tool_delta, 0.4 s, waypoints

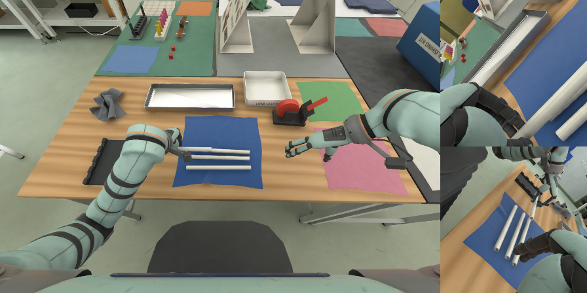R 236 396 205, 0 100 0, -98 0 17, 81, tips 13 -10 103, 18 89 104, 3 90 105. L -138 461 269, 0 100 -1, -1 -1 -100, 9, tips 13 -29 104, 18 -50 105, 4 -51 105. Base. Head 0 52. Camera 1348, 0 86 51, 100 0 0

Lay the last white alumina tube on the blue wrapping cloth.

R500500500t500500500i500500500m500500500 L606554504499500501491t502484494i499510496m500505498 B500500500
